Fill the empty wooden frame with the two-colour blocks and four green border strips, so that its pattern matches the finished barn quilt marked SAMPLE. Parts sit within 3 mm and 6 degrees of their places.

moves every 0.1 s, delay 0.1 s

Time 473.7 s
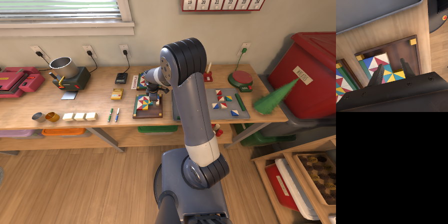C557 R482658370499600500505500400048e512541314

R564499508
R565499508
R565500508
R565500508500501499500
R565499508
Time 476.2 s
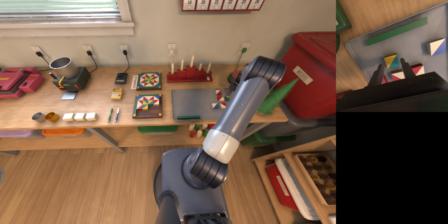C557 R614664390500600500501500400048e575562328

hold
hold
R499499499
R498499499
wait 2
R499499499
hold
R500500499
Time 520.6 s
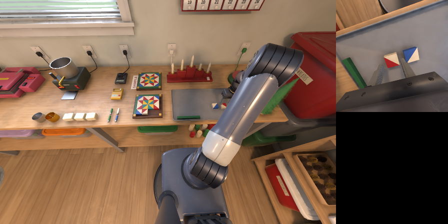C557 R599663372499600500400499495048e567548318

hold
hold
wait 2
R499500499
R498500499
hold
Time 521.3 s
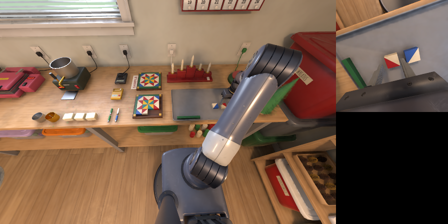C557 R599664373500600500400500495048e567548319

hold
R500499499
hold
R500500499
R500504499
R501508499
R501508499500501500500
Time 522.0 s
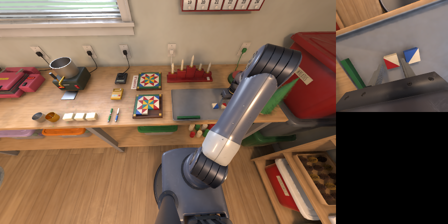C557 R599666372500600500400500495048e568549319

R500506499
R500504499
R500503500
hold
hold
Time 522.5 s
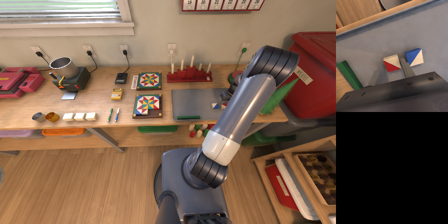C557 R599668372500600500400500496048e568550320

R499499499501500500488
hold
R500499499
hold
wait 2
R500492499
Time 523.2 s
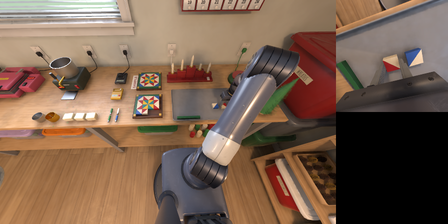C557 R599668372500600500400500496039e568550320

R497483499
R483477498
R467476496
R451482494
R440490493
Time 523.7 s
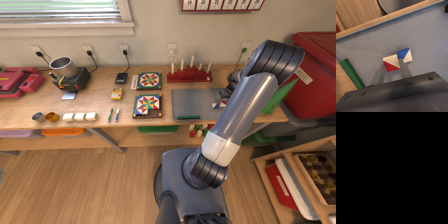C557 R589658371500600501400500496039e559541314

R435496492
R434498493
R435500493
R435500493500499501500
R435500492
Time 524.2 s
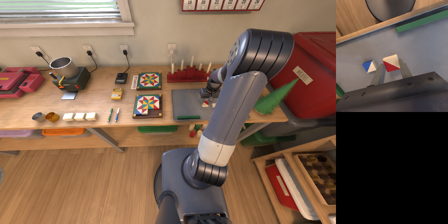C557 R551657367501600500400501495039e542535310

R434500492
R434500493
R435499493
R435499493
R435500493
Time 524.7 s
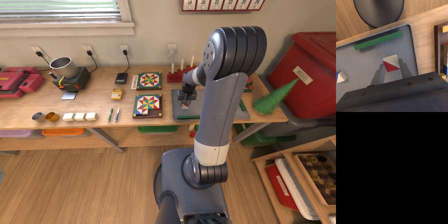C557 R519657363501600501400501495039e526534307

R434500493
R435500493500499502500
R435501493
R439502494
R448504495
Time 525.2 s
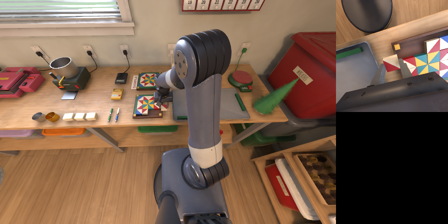C557 R484657358500600501400500494039e510537307

R460507496
R475508497
R487507498
R495504500
R499502500
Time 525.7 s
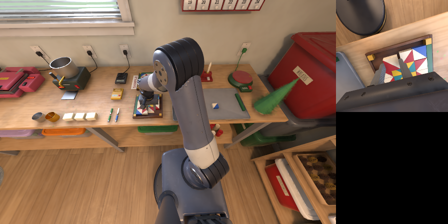C557 R468661356500600501400500494039e503541309

R501501500
hold
hold
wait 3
R502499499
hold
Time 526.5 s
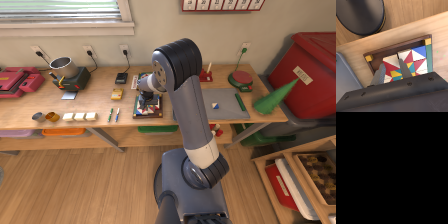C557 R468661357500600501400500494039e503541309

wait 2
R501500499
R500501499500501500500
R500501499
R500502499
R500505499
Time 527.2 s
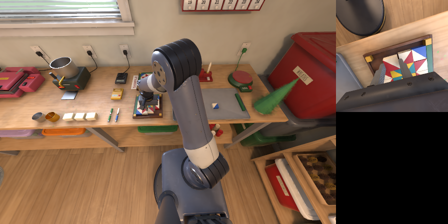C557 R468662356500600501400500495039e503541309

R501507499
R501507500
R501505500
R501503499
R501501499
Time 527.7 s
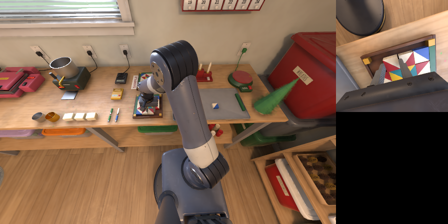C557 R468666356500600501400500495039e501543311

hold
R501500500
hold
hold
R499499501
R498499502
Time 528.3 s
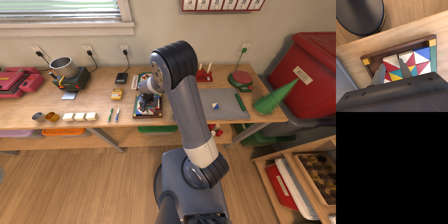C557 R468666357500600501400500495039e501543311

hold
R500499500500500500509
hold
hold
hold
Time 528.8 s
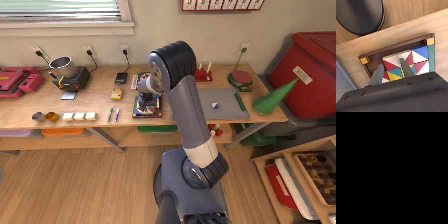C557 R467666357500600501400500495048e501544311

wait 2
R503493499
R508486500
R523482502
R539483504
R553489505
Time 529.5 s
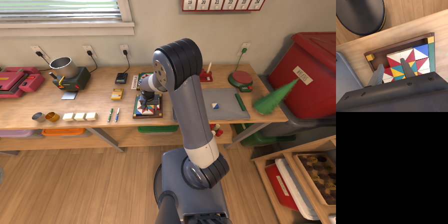C557 R473660358500600501400500495048e508539308

R561495506
R564498507500499499500
R566499507
R566499507
R565499506
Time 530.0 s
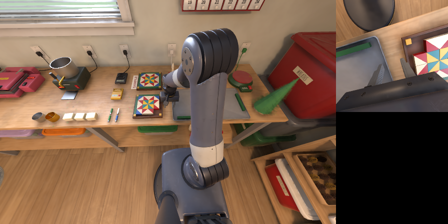C557 R507658362499600500400499494048e524535309

R565500506500499499500
R566500507
R566500508500499499500
R566500507
R565500507500499499500
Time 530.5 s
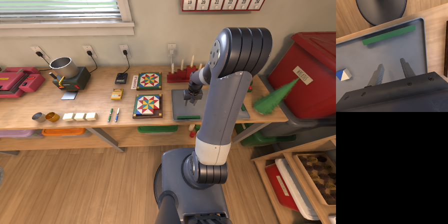C557 R542658366499600500400499493048e540536311

R564500507
R565501507
R562503506500499499500
R551506505
R538509504
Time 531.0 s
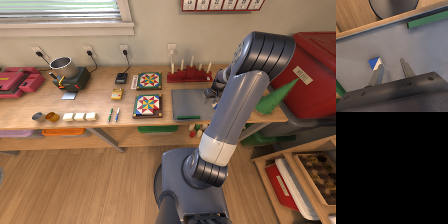C557 R575659370499600500400499491048e555541315

R523509503
R512508502
R504505501
R501503499
R500501499
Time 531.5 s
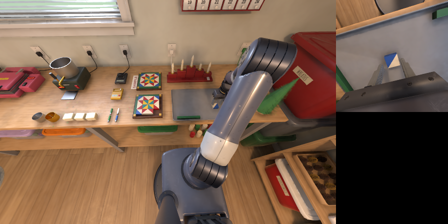C557 R584663372499600500400499491048e559544318

hold
hold
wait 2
R499500499
hold
R499499500
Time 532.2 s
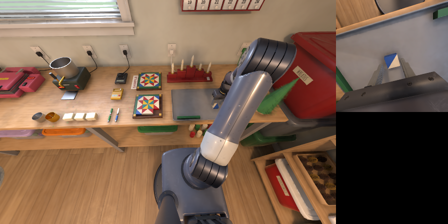C557 R584664372500600500400500491048e559544318

hold
hold
hold
R500504499
R500508500500501500500
R500509500
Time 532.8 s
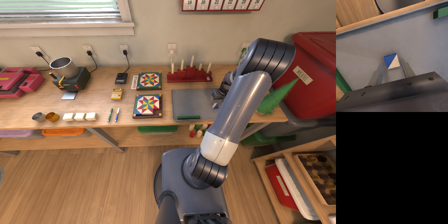C557 R584666372500600500400500492048e560545319

R500507500
R500504499
R500502499
hold
hold
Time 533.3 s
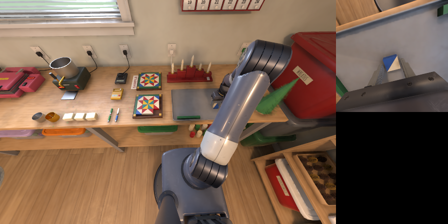C557 R584668372500600500400500492048e560546320

R500499500500500500488
hold
hold
R500500499
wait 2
R500493499
R498485499
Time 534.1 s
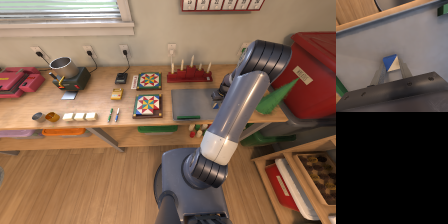C557 R584668372500600500400500492039e560546320

R487478497
R473476495
R457481494
R445489493
R438495492500501500500
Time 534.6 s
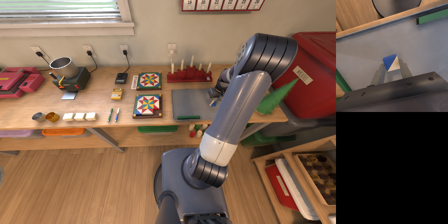C557 R566657370500600500400500492039e549538313

R438498492
R439500492500500501500
R439500492
R438500492
R438500492
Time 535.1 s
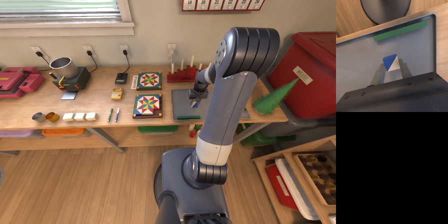C557 R536657365501600500400501493039e534534309

R439500492500501501500
R438500492
R438500492
R439500492
R442501492
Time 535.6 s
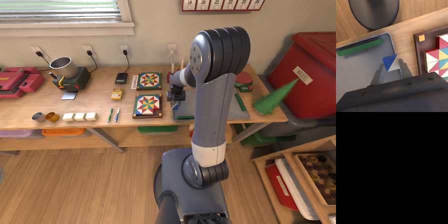C557 R503657361501600500400501494039e519535307

R445502493
R455505494
R466507496
R480507498
R490506499
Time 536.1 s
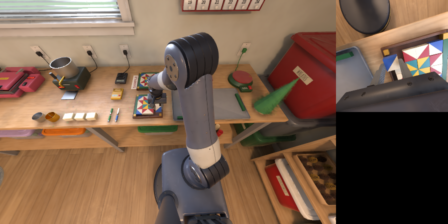C557 R479659357501600500400501493039e508539308

R497504499500500501500
R500502499
R501501500
hold
hold
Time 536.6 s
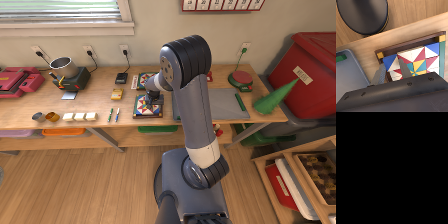C557 R477661357500600500400500494039e507539309

hold
hold
hold
R502499499
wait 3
R501500500500501497500
R501502500500502493500
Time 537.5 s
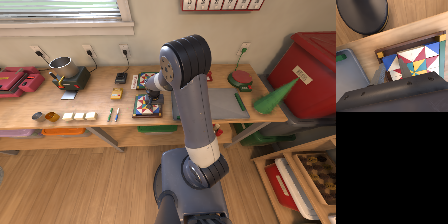C557 R477661357501600500400501494039e507540309

R500503499500501493500
R500503499500500495500
R500501499500500497500
R499501499
R500501500500500501500
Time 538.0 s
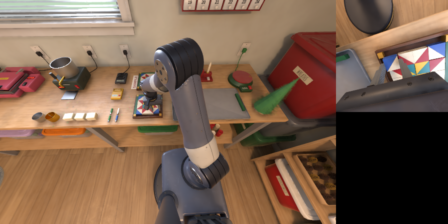C557 R477663357510599500401510495039e504542310

R501501500500500503500
R502502499500500506500
R502504499500500507500
R502504500500500506500
R502504500500500504500
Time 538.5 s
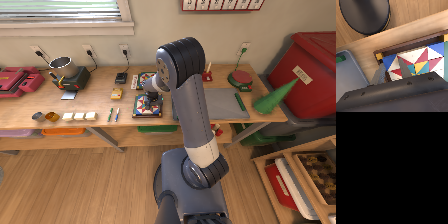C557 R477665357502600500400502495039e506541311

R502503499
R501502499
hold
hold
hold
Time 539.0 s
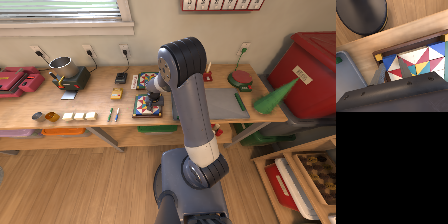C557 R477666357500600499400500495039e506541312

R500499501
R500499502
hold
R501500500500500500510
R501500500500500500509
hold
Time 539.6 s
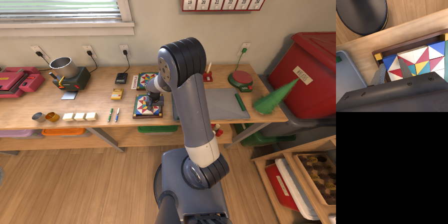C557 R477666358500600499400500495048e506542312

R501499499
hold
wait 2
R502492500
R507486500
R522483502
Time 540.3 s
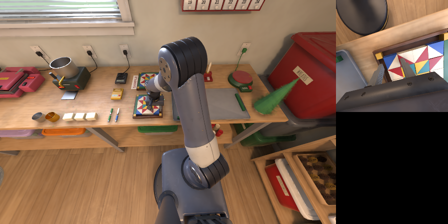C557 R478663358500600499400500495048e507540310

R538484504500500500474
R551488506
R560494507
R565498508
R565499508
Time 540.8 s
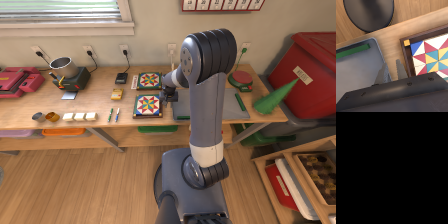C557 R505658362499600499400499495022e522535309

R565500507501499499500
R564500507
R564499507
R565499508
R564500508
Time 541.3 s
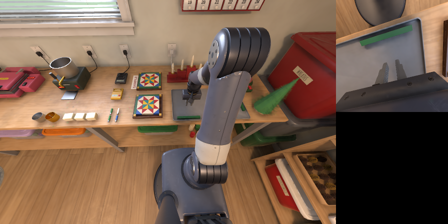C557 R540658367499600500400499494022e538535311

R564500508
R564500507
R565500508
R565500508
R564500508
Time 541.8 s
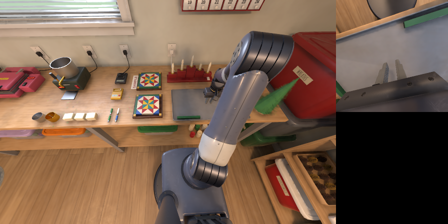C557 R574658371499600500400499494022e554540314

R564500508
R564499507
R564499507
R564500507500500498500
R561502507
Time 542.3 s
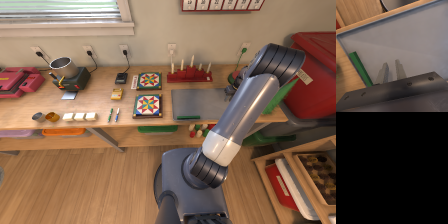C557 R609658376499600500400499494022e571550319

R557503507
R548506506
R535509504
R521510502
R509508501
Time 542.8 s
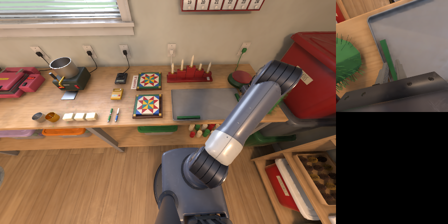C557 R632662379500600500400500494022e584563322

R502505501
R500502500
hold
hold
hold
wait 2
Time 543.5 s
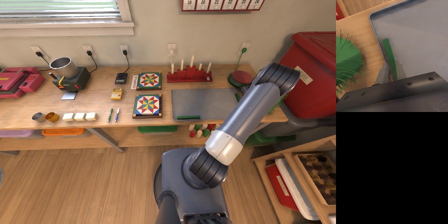C557 R633664380500600500400500494022e584564323

R498499499
hold
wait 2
R499504498
R499508498
R500509498500501500500
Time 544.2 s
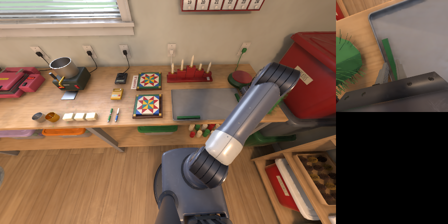C557 R632665379500600500400500494022e584564323

R500507499
R499504499
R499502499
hold
hold
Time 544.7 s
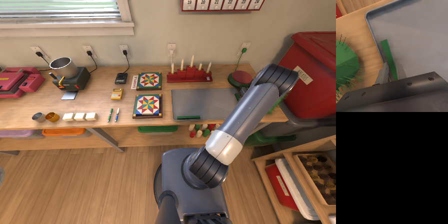C557 R632668379500600500400500495022e585566324

R500499499500500500490
hold
hold
R499500500
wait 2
R499492499
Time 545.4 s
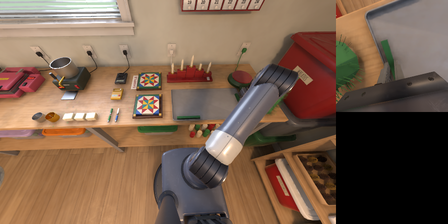C557 R632668379500600500400500495015e585566324

R496483499
R483476498
R466475498
R449480497
R439490496
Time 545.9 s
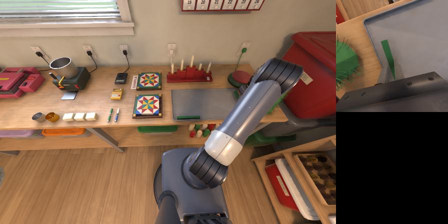C557 R622659379501600500400501495015e576554320

R435496496
R433498496
R433499496
R433500496500499501500
R434500496
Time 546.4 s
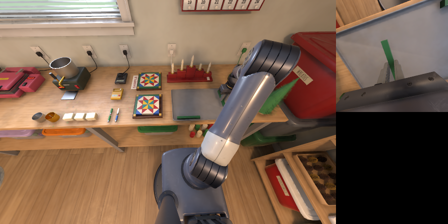C557 R586657376501600500400501495015e557542317

R434500496
R434499496
R434499496
R435499496
R434500496
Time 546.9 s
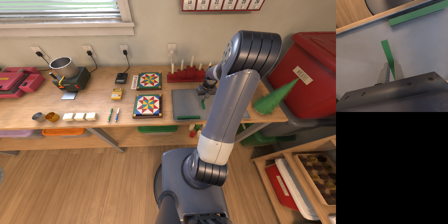C557 R550657374501600500400501494015e540537314

R434500496
R433499497
R433499497
R435500497
R435501497
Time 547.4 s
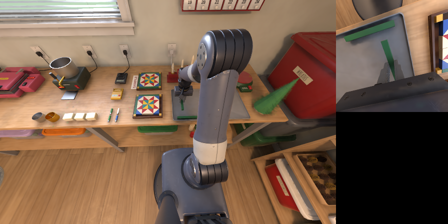C557 R514657371501600500400501494015e524537313

R437501497
R447504497
R460506498500499502500
R474507499
R487507499500500501500
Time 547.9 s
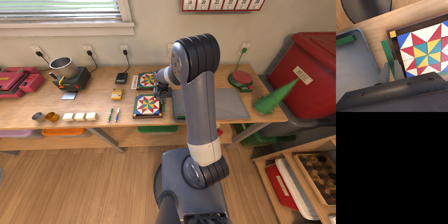C557 R486659369500600500400500493015e512541314

R495505499
R499503500
hold
hold
hold
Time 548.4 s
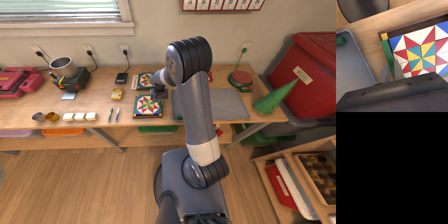C557 R484661369500600500400500494015e510542315

hold
hold
R502499499
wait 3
R501500499499501500500
R501500498
R501500498499501500500
